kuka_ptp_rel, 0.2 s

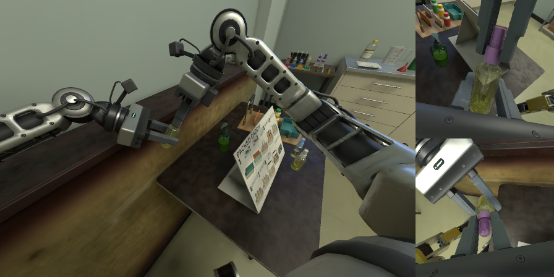R joints 73 33 -46 108 -89 95 -164, 425 -55 327, 10 52 -85, 83 -52 -22, 19. L joints 79 37 -78 99 -57 52 -51, 430 -32 276, -12 -84 -53, -99 15 -2, 32. Torso joints 395. Base. Head -19 41. Camera 120 -27 526, 71 -25 -66, -33 -95 0

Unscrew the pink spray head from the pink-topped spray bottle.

R: PTP_REL {A1 0.01, A2 -0.02, A3 0.00, A4 -0.06, A5 0.09, A6 0.05, A7 -0.08}
R: GRIP(32.2)
L: GRIP(0.5)
